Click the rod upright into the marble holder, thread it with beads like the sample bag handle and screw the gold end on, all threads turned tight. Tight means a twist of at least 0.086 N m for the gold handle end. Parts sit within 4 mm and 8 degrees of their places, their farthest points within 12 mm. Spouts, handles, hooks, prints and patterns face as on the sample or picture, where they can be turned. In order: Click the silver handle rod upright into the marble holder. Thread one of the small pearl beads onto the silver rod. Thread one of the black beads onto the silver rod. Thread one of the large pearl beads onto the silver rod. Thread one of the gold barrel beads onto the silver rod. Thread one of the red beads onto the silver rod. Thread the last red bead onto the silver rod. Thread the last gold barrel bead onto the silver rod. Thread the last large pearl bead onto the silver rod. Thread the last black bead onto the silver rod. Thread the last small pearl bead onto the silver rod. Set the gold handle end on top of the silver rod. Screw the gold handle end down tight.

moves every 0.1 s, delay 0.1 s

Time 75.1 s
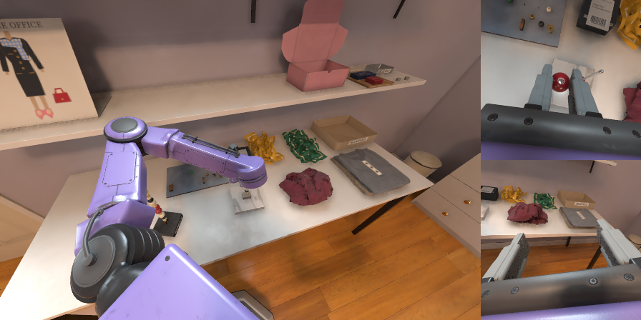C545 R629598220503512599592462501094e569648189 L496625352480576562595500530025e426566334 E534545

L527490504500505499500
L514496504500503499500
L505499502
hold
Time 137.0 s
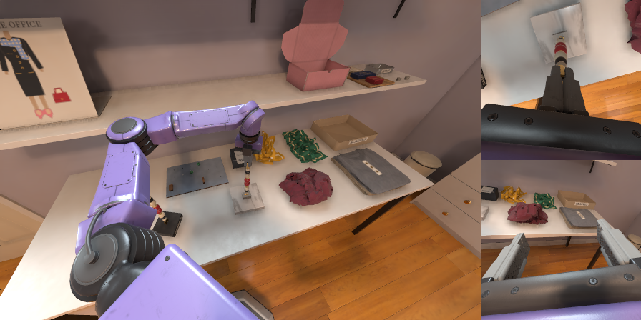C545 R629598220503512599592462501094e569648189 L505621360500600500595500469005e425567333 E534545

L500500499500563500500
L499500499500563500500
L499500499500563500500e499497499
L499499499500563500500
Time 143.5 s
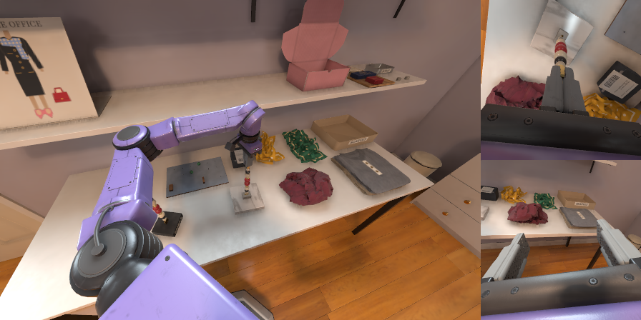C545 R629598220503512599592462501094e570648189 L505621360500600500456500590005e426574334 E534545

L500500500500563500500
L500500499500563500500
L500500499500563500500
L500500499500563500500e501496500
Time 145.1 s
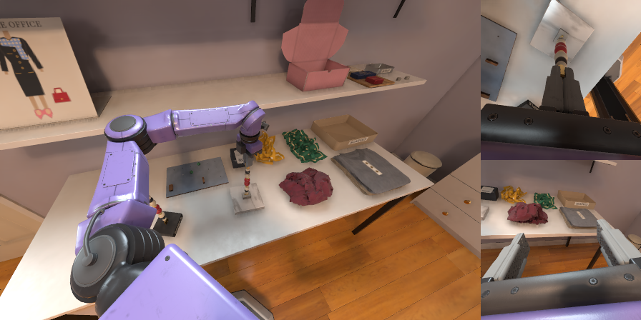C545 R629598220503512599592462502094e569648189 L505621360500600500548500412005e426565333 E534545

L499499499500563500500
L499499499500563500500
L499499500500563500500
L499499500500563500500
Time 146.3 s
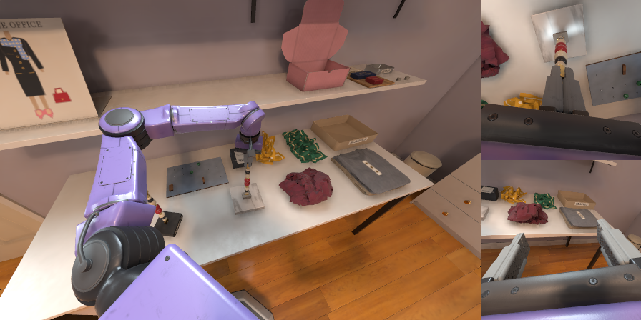C545 R629598220503512599592462501094e569648189 L505621360500600500403500525005e426560332 E534545

hold
hold
hold
L500500500500496500500
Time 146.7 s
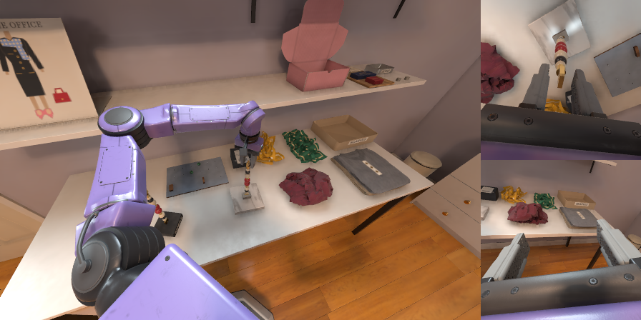C545 R629598220503512599592462501094e569648189 L505621360500600500409500542033e426559332 E534545

L500500500500478500500
L500500500500458500500
L499500500500443500500
L499500500500438500500e498507501
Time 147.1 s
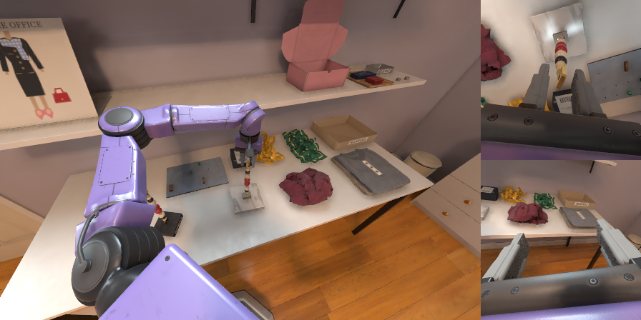C545 R629598220503512599592462501094e569648189 L505621360500600500400500503033e426560332 E534545

L500500499500437500500
L500500499500437500500
L500500500500437500500
L500500500500436500500
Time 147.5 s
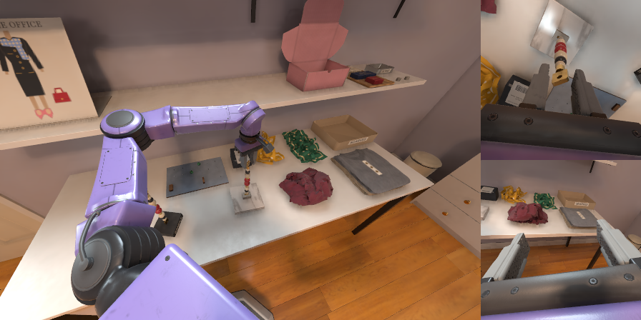C545 R629598220503512599592462501094e569648189 L505621360500600500420500440033e426562333 E534545

L500500500500436500500
L500500500500436500500
L500500500500437500500e498508501
L500500500500437500500
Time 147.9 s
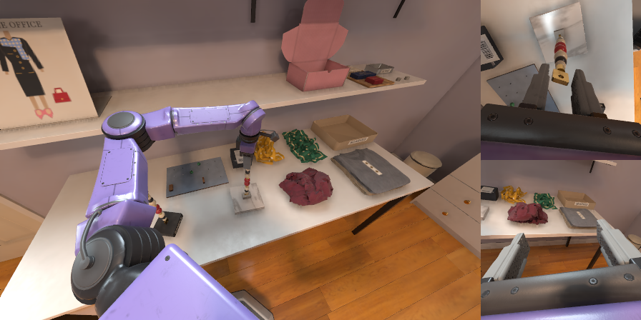C545 R629598220503512599592462501094e569648189 L505621360500600500486500401033e426563333 E534545

L500500500500437500500
L500500500500437500500
L500500500500437500500
L500500500500436500500
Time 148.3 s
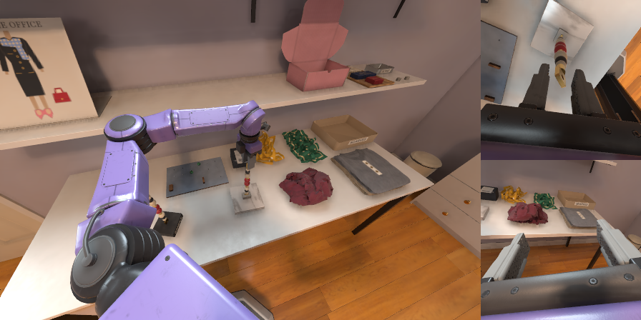C545 R629598220503512599592462501094e569648189 L505621360500600500559500419033e426565333 E534545

L500500500500436500500
L500500500500437500500
L500500500500437500500e500507501
L500500500500437501500
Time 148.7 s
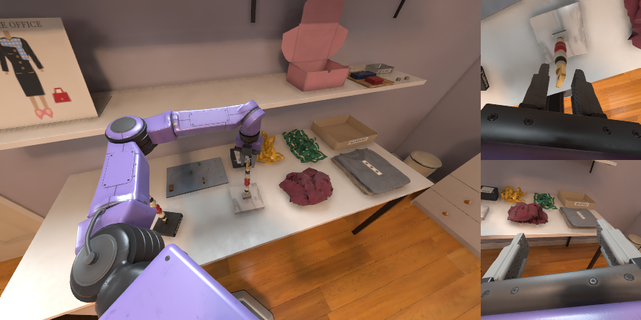C545 R629598220503512599592462501094e569648189 L505621360500600500599500484033e425567333 E534545

L500500500500436501500
L500500500500436500500
L500500500500437500500
L499500499500437500500e500509501
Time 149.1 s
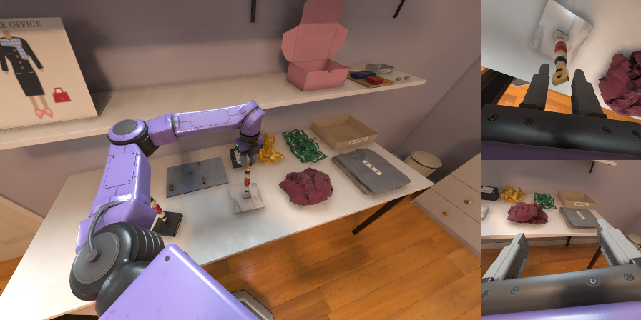C545 R629598220503512599592462501094e569648189 L505621360500600500575500566033e425569334 E534545

L499500500500437500500
L500500500500436500500
L500500500500436500500
L500500500500437500500
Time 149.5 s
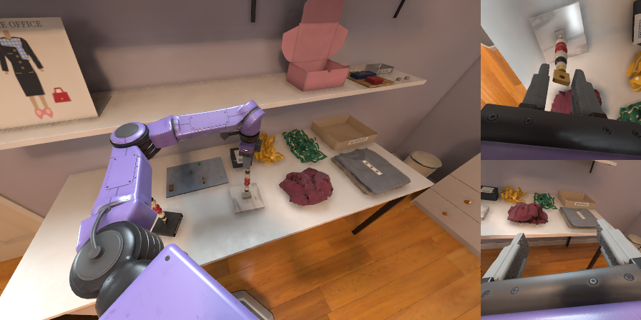C545 R629598220503512599592462501094e569648189 L505621360500600500517500598033e425572334 E534545

L500500500500437500500
L500499500500440500500
L500500500500458500500
L500500500500479500500
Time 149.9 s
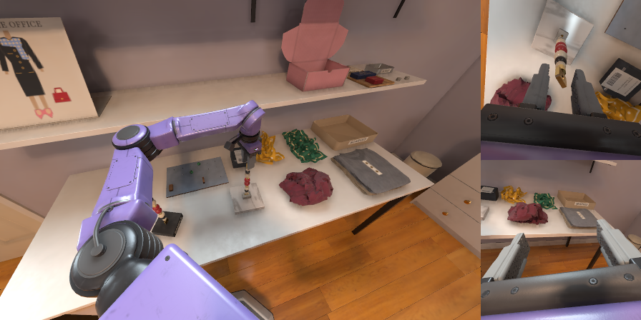C545 R629598220503512599592462501094e569648189 L505621360500600500446500584033e425574334 E534545

hold
hold
hold
L500500500500500500467
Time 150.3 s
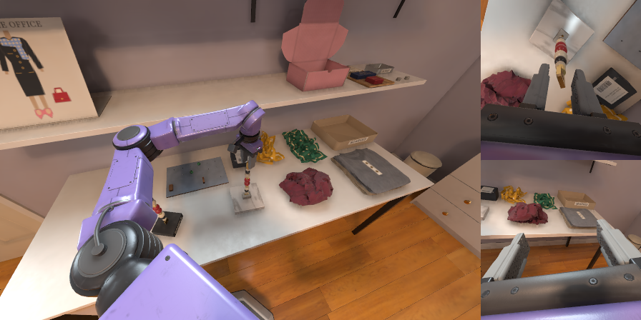C545 R629598220503512599592462501094e569648189 L505621360500600500437500578033e426574334 E534545

hold
hold
hold
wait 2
L500500500500522500500
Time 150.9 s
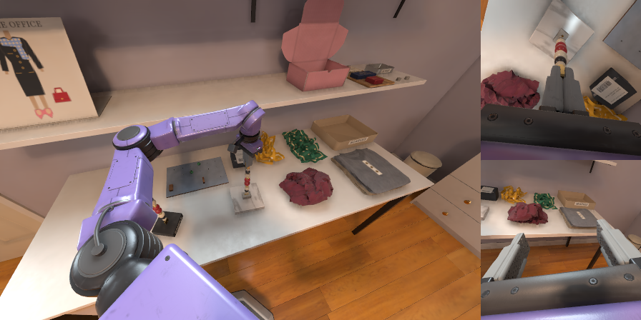C545 R629598220503512599592462501094e569648189 L505621360500600500437500578005e426574334 E534545

L500500500500544500500
L500500500500559500500
L500500500500562500500e501495500
L500500500500563500500
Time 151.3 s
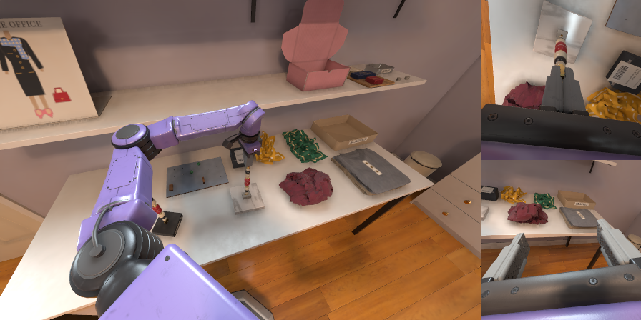C545 R629598220503512599592462501094e570648189 L505621360500600500473500596005e425573334 E534545

L500500500500564500500
L500500499500564500500
L500500499500564500500
L500500499500564500500
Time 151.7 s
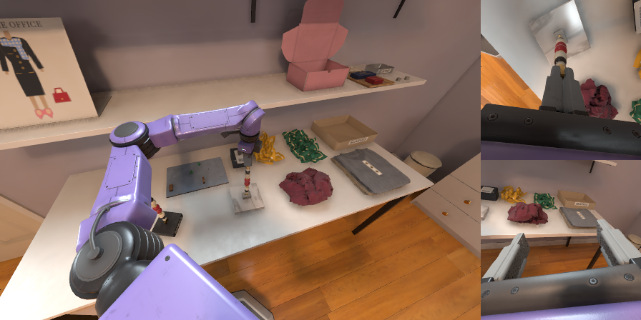C545 R629598220503512599592462501094e569648189 L505621360500600500557500582005e425570334 E534545

L500500499500564500500
L500500499500563500500e501497500
L500500499500563500500
L500500499500564500500
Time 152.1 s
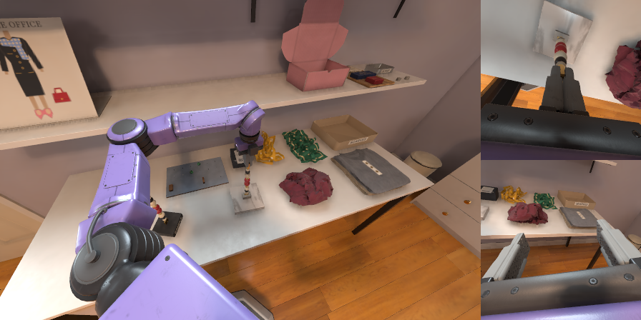C545 R629598220503512599592462501094e569648189 L505621360500600500596500528005e425568334 E534545

L500500499500563500500
L500500499500555500500
L500500499500545500500
L500500499500539500500
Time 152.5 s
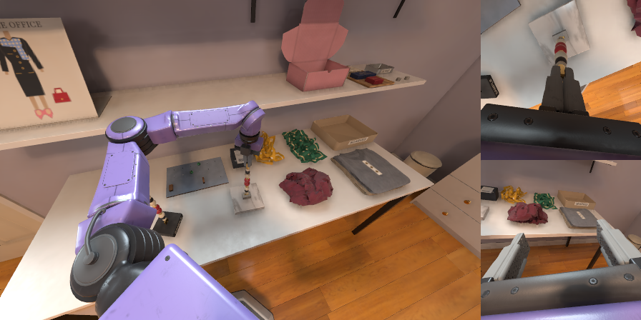C545 R629598220503512599592462501094e569648189 L505621360500600500589500455005e425567333 E534545

L500500499500536500500
L500500499500536500500
L499500499500536500500
L499500499500536500500
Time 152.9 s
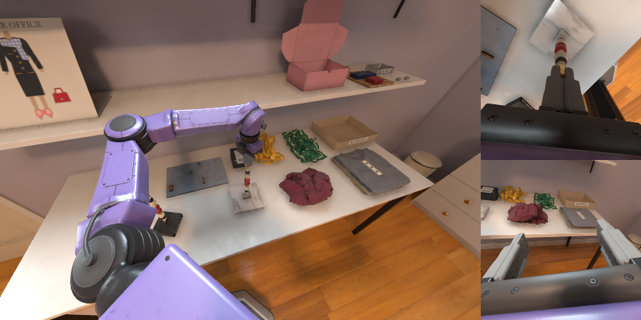C545 R629598220503512599592462501094e569648189 L505621360500600500561500420005e426565333 E534545

L499500499500534500500
L499500499500524500500
hold
hold
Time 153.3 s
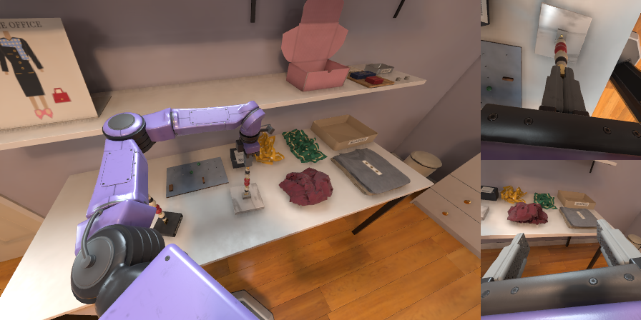C545 R629598220503512599592462501094e569648189 L505621360500600500526500403005e425564333 E534545

hold
L499500499500501500500
L499500499500501500508
hold
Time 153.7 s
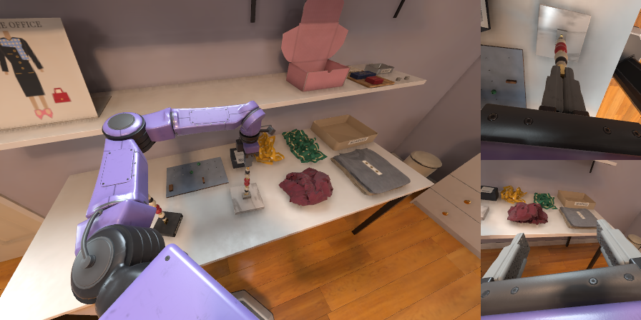C545 R629598220503512599592462502094e569648189 L505621360500600500522500402005e425564333 E534545

L499500499500502500500
L499500499500508500500
L499500499500515500500
L499500500500514500508
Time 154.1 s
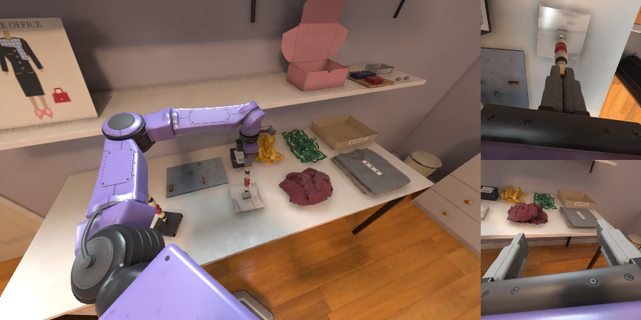C545 R629598220503512599592462502094e569648189 L505621360500600500514500401007e425564333 E534545

L500500500500509500508
L500500500500503500508
hold
hold
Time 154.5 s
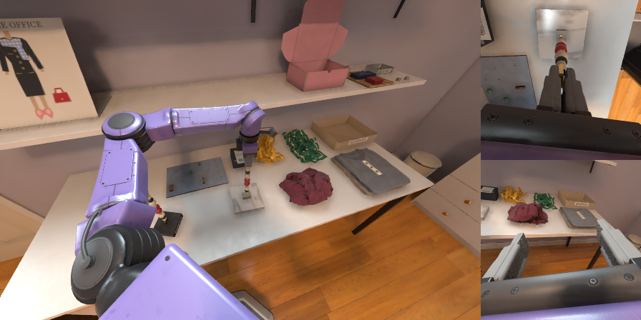C545 R629598220503512599592462501094e569648189 L505621360500600500507500400009e426563333 E534545

L500500500500501500513
Le500505501
hold
hold
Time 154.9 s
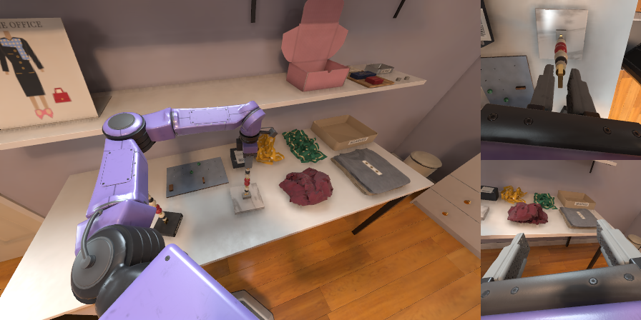C545 R629598220503512599592462501094e569648189 L505621360500600500506500400022e426564333 E534545

L500496500500499500512
L500489499
L499480498500500500500
L497473495
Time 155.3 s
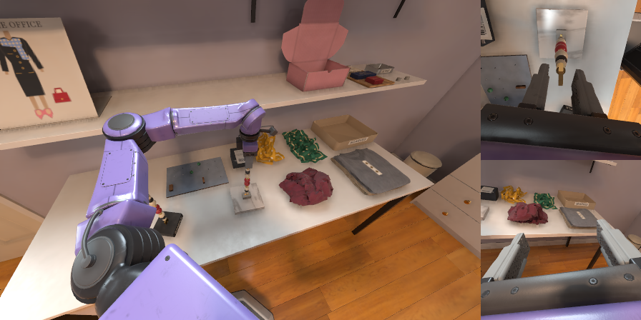C545 R629598220503512599592462502094e569648189 L505619360500600500506500400034e426564333 E534545

L491471486
L484476473
L478481462
L474484456
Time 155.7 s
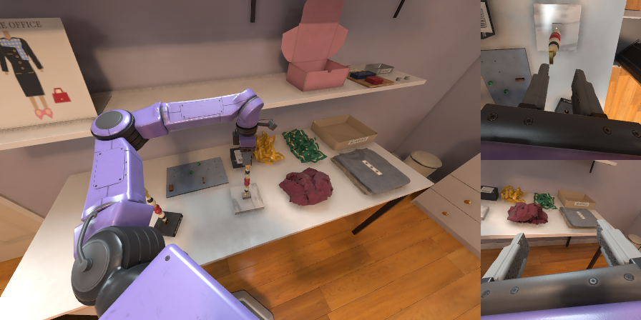C545 R629598220503512599592462502094e569648189 L502610354500600501506501400034e422561331 E534545

L476486460
L481490469
L489494480
hold
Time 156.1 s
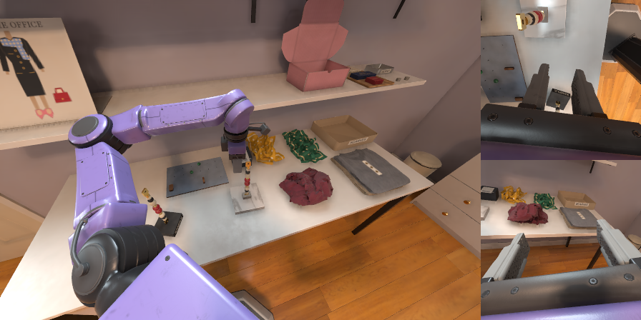C545 R629598220503512599592462502094e570648189 L494605341500600501506501400034e413562327 E534545

L498499497
hold
hold
hold
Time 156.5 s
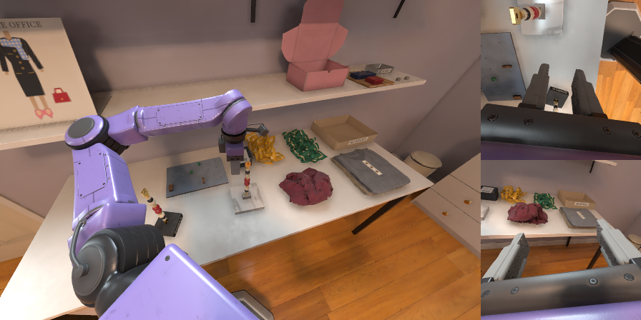C545 R629598220503512599592462502094e569648189 L493605339500600500506500400034e411562326 E534545

hold
hold
hold
hold
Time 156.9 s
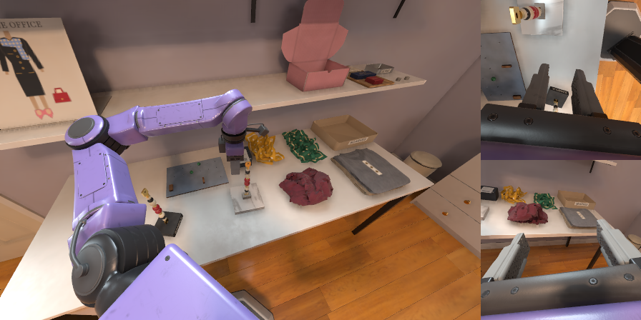C545 R629598220503512599592462501094e569648189 L493605339500600500506500400034e411562326 E534545

hold
hold
hold
hold
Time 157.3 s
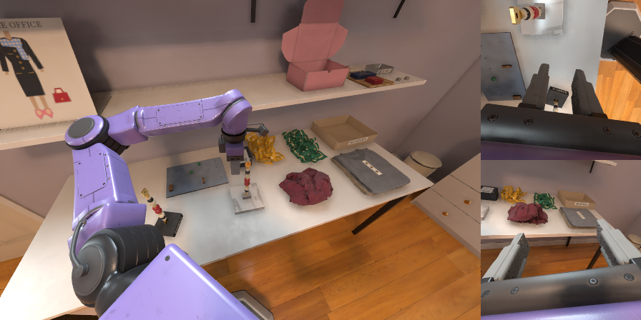C545 R629598220503512599592462501094e569648189 L493605339500600500506500400034e411562326 E534545

done
